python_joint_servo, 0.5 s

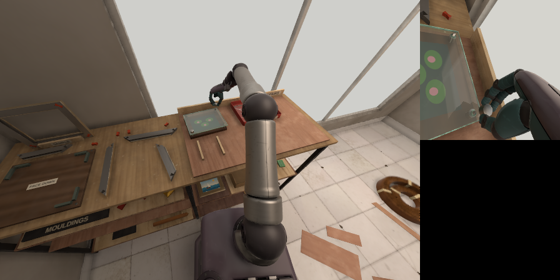R joints 3 56 1 41 35 70 -75, 735 78 91, 0 0 -100, 44 90 0, 11, tips 15 34 124, 24 60 125, 6 59 125, -10 43 56, -22 42 51. Torso joints 589. Base. Camera 20 150 610, 64 -3 -77, -5 -100 0
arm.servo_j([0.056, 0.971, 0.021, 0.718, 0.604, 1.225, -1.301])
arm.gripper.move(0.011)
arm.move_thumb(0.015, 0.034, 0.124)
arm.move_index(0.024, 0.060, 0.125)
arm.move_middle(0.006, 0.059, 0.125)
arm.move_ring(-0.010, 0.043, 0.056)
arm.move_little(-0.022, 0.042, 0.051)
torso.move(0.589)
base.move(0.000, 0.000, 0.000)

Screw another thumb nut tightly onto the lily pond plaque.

arm.servo_j([0.058, 0.972, 0.022, 0.718, 0.605, 1.226, -1.303])
arm.gripper.move(0.000)
arm.move_thumb(0.016, 0.057, 0.115)
arm.move_index(0.022, 0.049, 0.121)
arm.move_middle(0.005, 0.047, 0.120)
arm.move_little(-0.021, 0.041, 0.051)
